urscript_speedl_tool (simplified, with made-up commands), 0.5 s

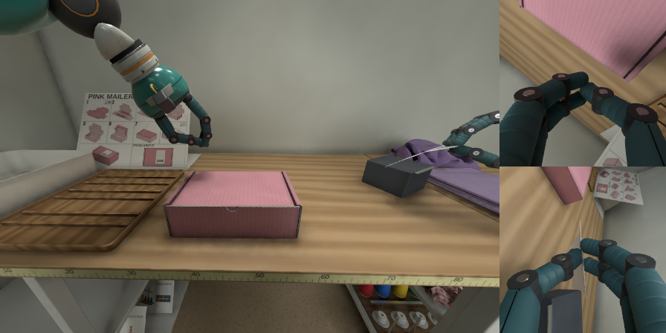R 383 75 296, -86 33 38, -18 -91 38, 0, tips 0 -7 145, 12 5 146, -12 5 146. L -107 81 361, 39 81 44, -82 53 -24, 0, tips 0 6 144, 12 -2 146, -12 -3 146. Base. Head 0 22. Camera 242, 0 37 93, 100 0 0

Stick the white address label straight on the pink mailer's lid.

right: speedl(in_tool([0.000, 0.000, 0.000, 0.00, 0.00, 0.00]), a=5)
right: rq_move(255)
right: set_thumb([0.000, 0.000, 0.000])
right: set_index([0.000, 0.000, 0.000])
right: set_middle([0.000, 0.000, 0.000])
left: speedl(in_tool([0.000, 0.000, 0.000, 0.00, 0.00, 0.00]), a=5)
left: rq_move(255)
left: set_thumb([0.000, 0.000, 0.000])
left: set_index([0.000, 0.000, 0.000])
left: set_middle([0.000, 0.000, 0.000])
set_base([-0.002, 0.009, -0.002])
set_head([0.00, 0.00])
